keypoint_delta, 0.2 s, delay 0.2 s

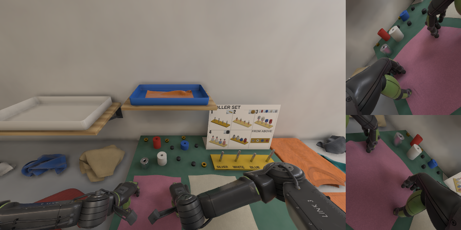R 11 597 243, 0 100 0, -22 0 98, 65, tips 14 7 126, 21 82 126, 4 92 125, -13 91 122, -27 89 109. L -175 596 247, 0 100 1, -27 1 -96, 50, tips 14 -19 126, 20 -80 127, 4 -88 125, -12 -93 121, -28 -94 108. Base. Head 0 32. Camera 612, 0 52 85, 100 0 0

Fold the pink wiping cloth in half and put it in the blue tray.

R501503502494500527504499479t501512498i500496499m500492500r500488500l499493500 L500503502490503470509499537t501528496i501488498m500497500r500501501l500499500 B500500500 E501500
